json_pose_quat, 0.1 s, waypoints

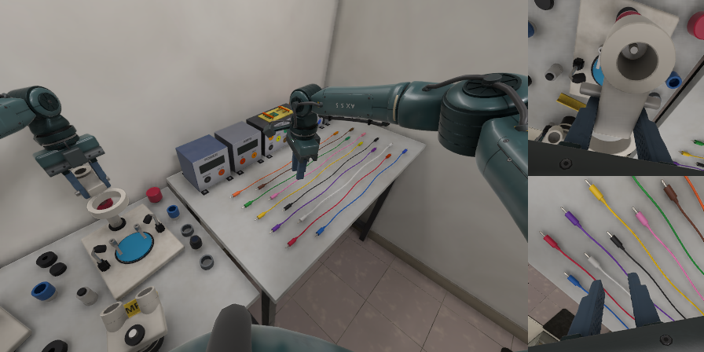R 593 -164 962, 0 0 -100, 99 12 0, 28. L 558 360 986, -15 -15 -98, 71 -71 0, 38. Base. Camera 113 -10 1371, 75 -9 -65, -12 -99 0
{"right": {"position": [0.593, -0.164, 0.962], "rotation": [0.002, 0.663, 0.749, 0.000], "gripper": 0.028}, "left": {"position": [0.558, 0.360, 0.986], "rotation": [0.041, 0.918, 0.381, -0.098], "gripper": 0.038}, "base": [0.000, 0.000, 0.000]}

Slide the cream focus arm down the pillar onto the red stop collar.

{"right": {"position": [0.593, -0.164, 0.961], "rotation": [0.004, 0.659, 0.752, -0.003]}, "left": {"position": [0.558, 0.360, 0.954], "rotation": [0.040, 0.917, 0.385, -0.096], "gripper": 0.028}}
